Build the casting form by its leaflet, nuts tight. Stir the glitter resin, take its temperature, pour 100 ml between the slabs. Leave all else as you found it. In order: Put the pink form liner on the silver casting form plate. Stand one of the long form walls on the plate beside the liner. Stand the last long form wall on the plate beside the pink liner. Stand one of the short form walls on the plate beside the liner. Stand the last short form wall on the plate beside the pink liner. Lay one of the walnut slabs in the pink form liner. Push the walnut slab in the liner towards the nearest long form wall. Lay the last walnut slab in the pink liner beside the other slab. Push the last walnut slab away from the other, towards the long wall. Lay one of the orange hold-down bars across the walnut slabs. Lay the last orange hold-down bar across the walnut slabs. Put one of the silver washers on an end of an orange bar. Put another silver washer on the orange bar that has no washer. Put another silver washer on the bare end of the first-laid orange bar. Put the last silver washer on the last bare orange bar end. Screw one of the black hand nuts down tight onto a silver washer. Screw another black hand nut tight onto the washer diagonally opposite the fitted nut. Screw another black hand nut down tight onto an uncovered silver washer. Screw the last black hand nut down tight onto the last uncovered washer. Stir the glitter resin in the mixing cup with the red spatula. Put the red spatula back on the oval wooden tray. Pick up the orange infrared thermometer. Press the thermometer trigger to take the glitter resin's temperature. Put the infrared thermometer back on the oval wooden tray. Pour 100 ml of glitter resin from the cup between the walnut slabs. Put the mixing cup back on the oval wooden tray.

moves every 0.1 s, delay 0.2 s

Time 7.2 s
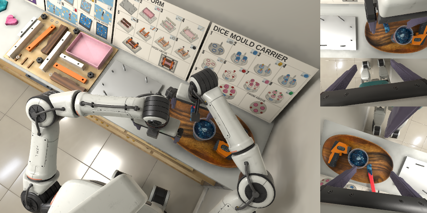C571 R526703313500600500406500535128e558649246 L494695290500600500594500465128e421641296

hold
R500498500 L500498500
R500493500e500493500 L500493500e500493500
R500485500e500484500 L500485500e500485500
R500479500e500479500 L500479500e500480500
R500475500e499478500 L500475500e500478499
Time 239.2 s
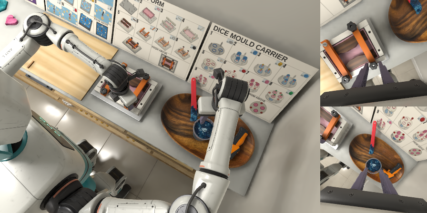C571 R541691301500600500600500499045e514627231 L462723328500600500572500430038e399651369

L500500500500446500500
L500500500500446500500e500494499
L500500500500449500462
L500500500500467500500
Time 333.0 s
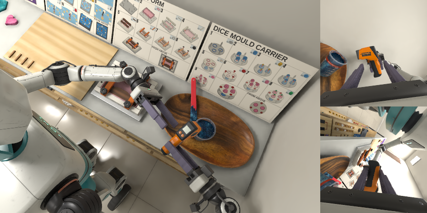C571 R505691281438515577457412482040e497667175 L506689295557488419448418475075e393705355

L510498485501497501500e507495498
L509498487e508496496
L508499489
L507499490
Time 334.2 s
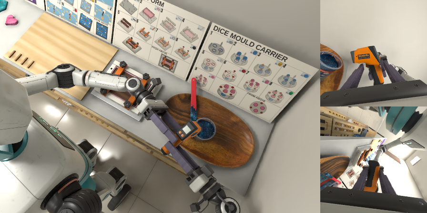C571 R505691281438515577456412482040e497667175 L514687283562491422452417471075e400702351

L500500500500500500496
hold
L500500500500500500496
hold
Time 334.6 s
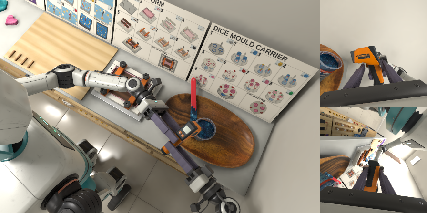C571 R505691281438515577456412482040e497667175 L515687283562491422452417471067e400702351

L500500500500500500496
hold
L500500500500500500496
hold
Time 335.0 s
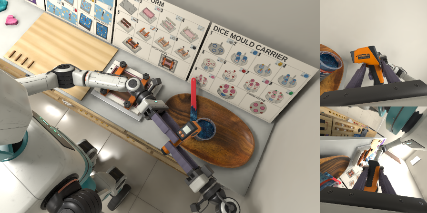C571 R505691281438515577456412482040e497667175 L515687283562491422452417471059e400702351

L500499500500500500496
hold
L500500500500500500496
hold
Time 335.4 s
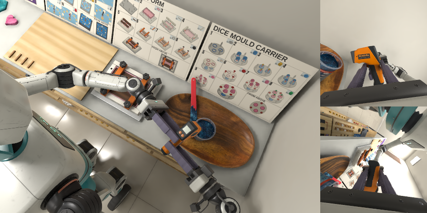C571 R505691281438515577456412482040e497667175 L515687283562491422452417471052e400702351

L500500500500500500496
hold
L500500500500500500496
hold
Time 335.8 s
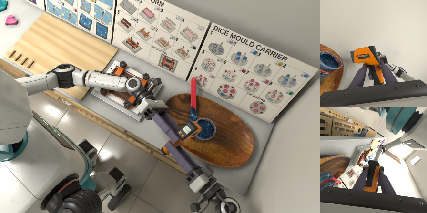C571 R505691281438515577457412482040e497667175 L515687283562491422451417471050e400702351

hold
hold
hold
hold
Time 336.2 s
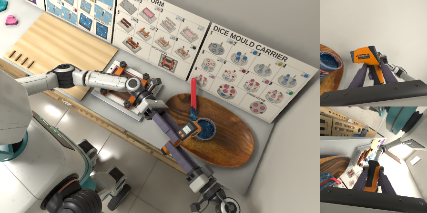C571 R505691281438515577456412482040e497667175 L515687283562491422451417471050e400702351

L500500500500500500525
hold
hold
hold
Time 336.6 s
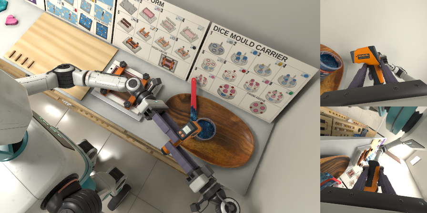C571 R505691281438515577456412482040e497667175 L515687283562491422451417471050e400702351

hold
hold
L496500505
L490501513
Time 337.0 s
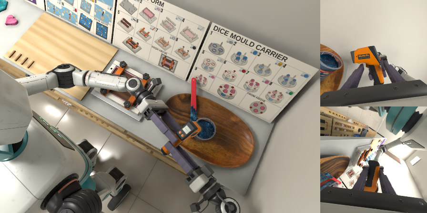C571 R505691281438515577456412482040e497667175 L515687283562491422451417471075e400702351

L485502519
L483502519
L487502514500500500500
L494501507
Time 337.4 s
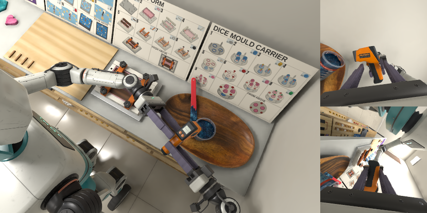C571 R505691281438515577456412482040e497667175 L511688288562491422452417471075e396703354

hold
hold
R509499502503498489500 L487501512502501499500e487498511
R518498505506495478500 L472502524505501498500e474497521
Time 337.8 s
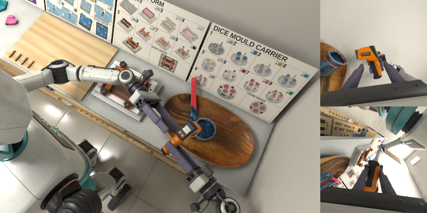C571 R505691281438515577456412482040e497667175 L507688292562491422452417471075e392704357

R521497506506494474500 L463502526510502495500e468495524
R521498506505494474500 L460501520513504493500e469492523
R522499504506493474500 L458501516515506493500
R523499505506492474500 L458502516516507492500
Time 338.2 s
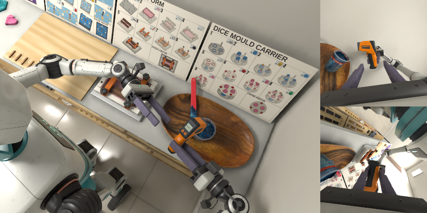C571 R512690283439526575437427474040e501664179 L498689300561495421448422465075e383703364

R522500505505492475500 L458503517516508492500
R522500505504491475500 L457503516515508492500
R523501505504489476500 L457504516515509491500e472490512
R522501505504488476500 L457505516514510491500e474489511
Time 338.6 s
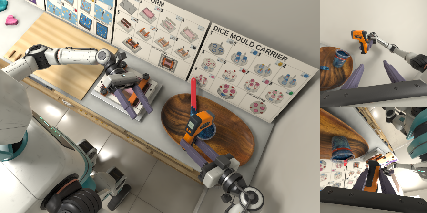C571 R521690285444544570418459460040e506660184 L479690307554508416437438454075e370699373

R522502504504487476500 L458506517513510491500e475492508
R523502504503487477500 L457506516512511491500e475494505
R523503504503486478500 L457507516512512491500e476494504
R522504504502485478500 L457509517511512490500e477494503
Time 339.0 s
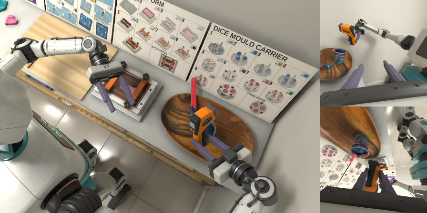C571 R531691286451560563418492443040e510655192 L461692315545519413423458452075e357695377

R522505504501484479500 L457510517510512490500
R523504504501483479500 L457509516510513491500
R523505504501482480500 L458510516509513491500
R523505503500482480500 L458511517508514490500
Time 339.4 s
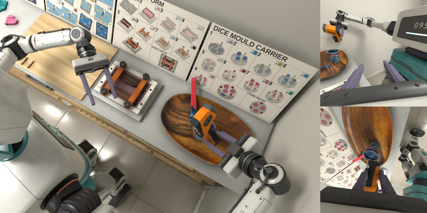C571 R541693288459573554435519426040e514650200 L442696322534528410411477460075e346692378

R523506503499481481500 L457512517507514490500e482495499
R523506504499481482500 L458513517506514491500e482494499
R522507504498480482500 L458514516506514491500e483495498
R522507503498479483500 L461513515505514491500
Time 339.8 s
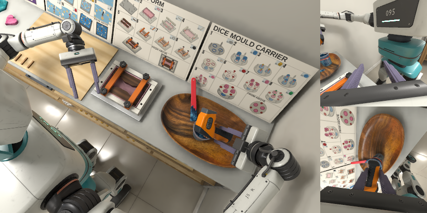C571 R551695289469584544467534412040e517646210 L424700329521536409403495476075e337691378

R523508503497479484500 L476508510503509495500
R523509503496479484500 L492503504
R523509503495478485500
R523509503495478486500
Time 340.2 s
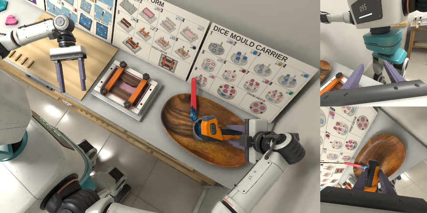C571 R561698291479592532505534406040e519644220 L409705336509540409401508493075e331689377

R523509503494477487500
R523509503493477487500
R522510503493477488500
R522513503492477489500
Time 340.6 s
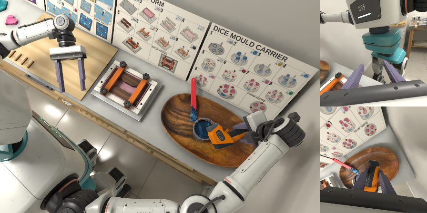C571 R571703292491598519543521412040e519643232 L408705336509540409400508494075e331689377

R520522502492479491500
R516533502493482493500
R509542502496490496500
R502545501499497498500
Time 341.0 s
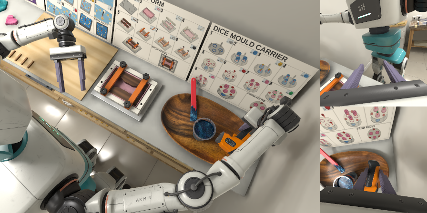C571 R581710293503600506573502431040e519646245 L408705336509540409400508494075e331689377

R498539500
R497529499
R498520500500500501500
R499514500
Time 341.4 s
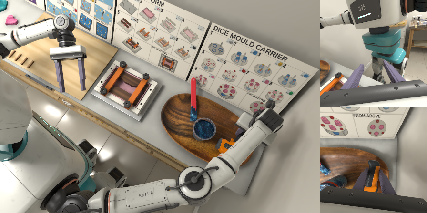C571 R583728294506600503579497438040e519654246 L409705336509540409400508494075e331689377

R499507501
hold
hold
hold
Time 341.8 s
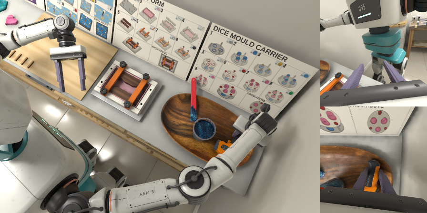C571 R582735294506600503579497438040e520657246 L409705336509540409400508494075e331689377

R500499499500500500518
hold
hold
hold
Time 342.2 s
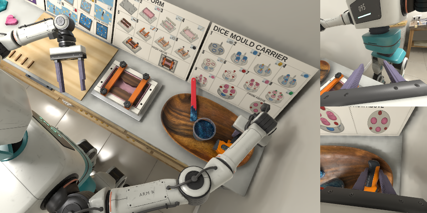C571 R582735294506600503579497438040e520657246 L409705336509540409400508494075e331689377

hold
hold
R500498500
R499487500
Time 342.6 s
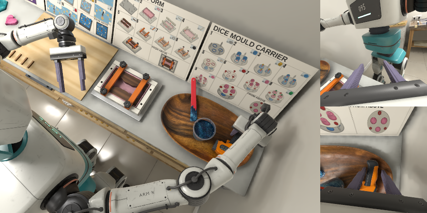C571 R582735294506600503579497438058e520657246 L408705336509540409400508494075e331689377

R498473500500500500540
R499463499500500500540
R498459499500500500529
R491459501504498499500e500475479
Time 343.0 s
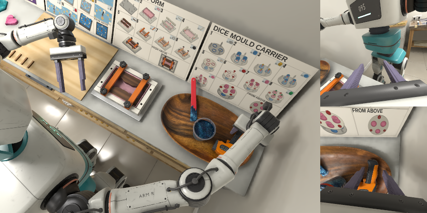C571 R582729294506600503579497438079e520654245 L409705336509540409400508494075e331689377

R483462503509495498500
R475474503513492497500
R470487506516491496500
R466494507519490495500
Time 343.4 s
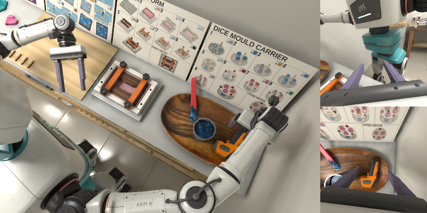C571 R578711294508599510581500441108e519644235 L408705336509540409400508494075e331689377

R462496508521488493500
R460498508521488492500
R459500508522489491500
R459503507522489490500
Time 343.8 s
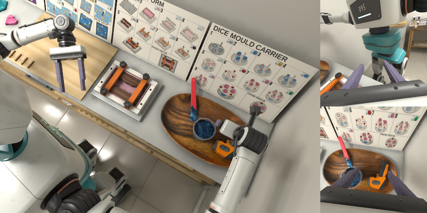C571 R563707297513592537589505455108e516648207 L409705336509540409400508494075e331689377

R459505507521489489500
R468505506517492491500
R484502503
R496501501502499500500
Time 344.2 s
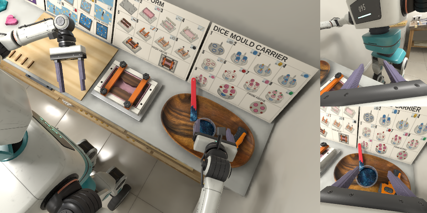C571 R546708300518573566596501472108e506660186 L409705336509540409400508494075e331689377

hold
hold
hold
R501513501
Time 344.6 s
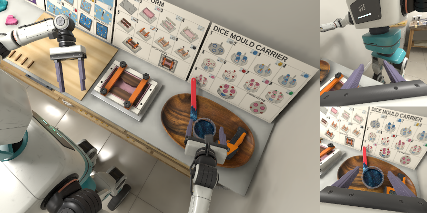C571 R542708301519567572597500475108e504662182 L409705336509540409400508494075e331689377

R501525504
R501530505
R501529504
R501524504
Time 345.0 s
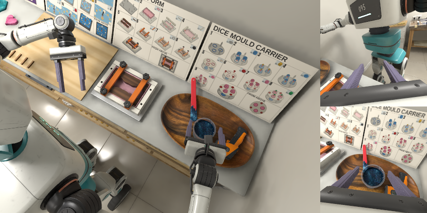C571 R542713302519567572597500475108e504661183 L408705336509540409400508494075e331689377

R501520503
R501517503
R501516503
R501515504
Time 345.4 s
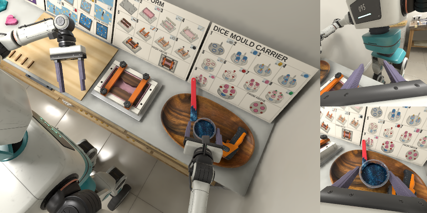C571 R542724304519567572597500475108e507661186 L409705336509540409400508494075e331689377

R501514503
R501509502
hold
hold
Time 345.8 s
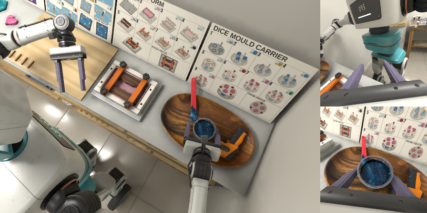C571 R543731305519567572597500475108e509661189 L409705336509540409400508494075e331689377

R500499499500500500460
R500499500500500500460
R500500500500500500460
hold
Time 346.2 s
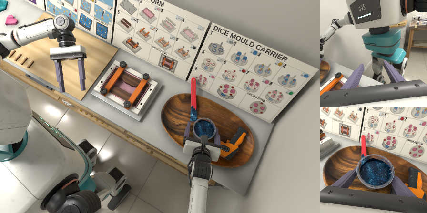C571 R543732305519567572597500475108e509661190 L409705336509540409400508494075e331689377

R500500500500500500460
R500500500500500500490
R500500500500500500490
R500500500500500500490
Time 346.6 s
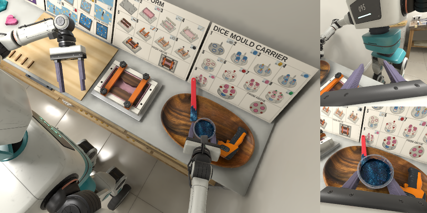C571 R543732305519567572597500475074e509661190 L408705336509540409400508494075e331689377

R500500500500500500490
hold
hold
hold
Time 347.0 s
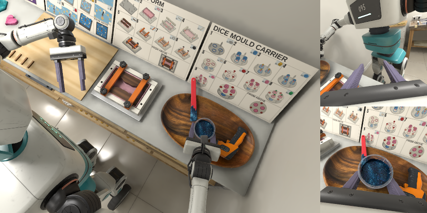C571 R543732305519567572597500475072e509661190 L408705336509540409400508494075e331689377

hold
R500491500
R500481500
R500472501
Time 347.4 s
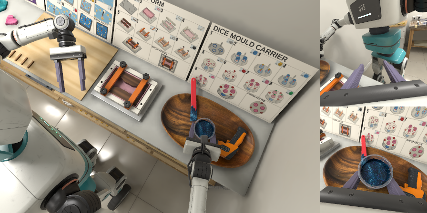C571 R543732305519567572597500475072e509661190 L409705336509540409400508494075e331689377

R499469500
R498468501
R493470503500499500500
R485474507500497500500
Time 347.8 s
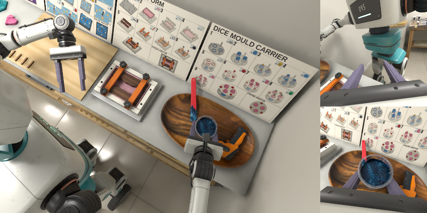C571 R543722305519567572597500475072e507661187 L409705336509540409400508494075e331689377

R476481511500496500500
R469489515501495500500
R466496516501495500500
R464499516500494500500
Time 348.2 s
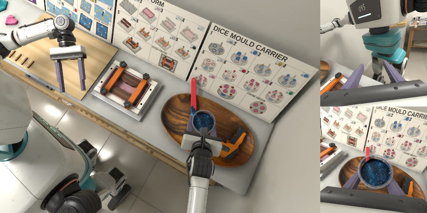C571 R536711308516567572598500478072e507660187 L409705336509540409400508494075e331689377

R464499516500494500500
R465499516500494500500e507494514
R465499516500494500500e508492516
R465499516500494500500e509493518
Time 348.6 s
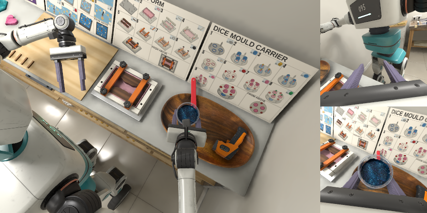C571 R521710315510567574599500486072e510659191 L409705336509540409400508494075e331689377

R465500515500495500500e509493519
R465500515500495500500
R465499516500494500500
R465499516500494500500
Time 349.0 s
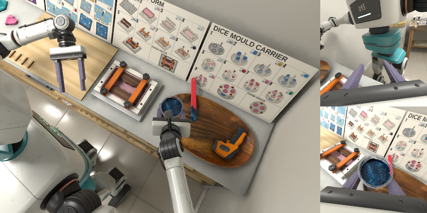C571 R506710323504567574600500494072e514655199 L409705336509540409400508494075e331689377

R465499516501494500500
R465499515501494501500e506493528
R465499515500495501500
R466498516500495500500
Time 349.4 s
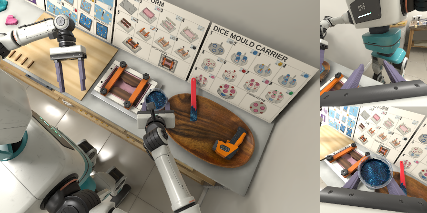C571 R491710330498567574600500503072e518653210 L409705336509540409400508494075e331689377

R465499516500494500500
R465499515500494500500e502497534
R466499515500494500500e499495536
R466499516501494500500e498496535
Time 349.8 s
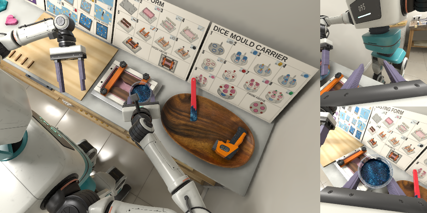C571 R475710337491567574599500511072e520651224 L409705336509540409400508494075e331689377

R466499516501495500500
R465500514499495501500
R467500512497495502500
R476504505493496504500
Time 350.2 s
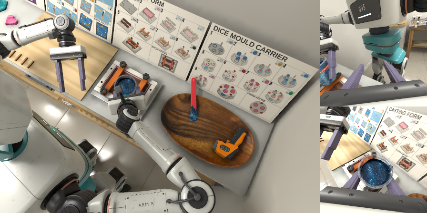C571 R460710344485567573598500520072e520650240 L409705336509540409400508494075e331689377

R486507497489498507500e494487513
R493508493487499508500 L500500499
R495508492487500508500
R496508492486500508500
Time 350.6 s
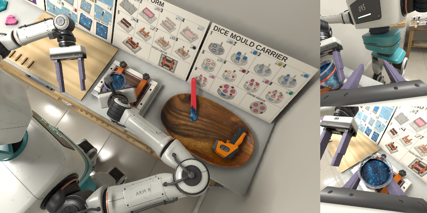C571 R449713347477573564597509524072e517647251 L409705336509540409400508494075e331689377

R497508493487500507500
R497504496493500504500
hold
hold
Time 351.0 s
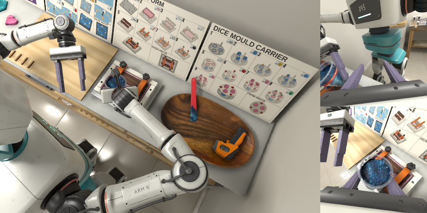C571 R448716343468581549594525521072e516645254 L409705336509540409400508494075e331689377

hold
R499501497494500503500
R498503495488500506500
R497502495487500508500
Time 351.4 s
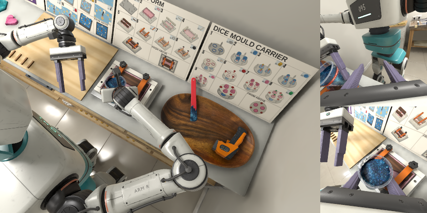C571 R447717343467581547594526521072e516646254 L408705336509540409400508494075e331689377

R497500494488500507500
R497499496491500505500
R498499498494500504500
R499499498496500503500
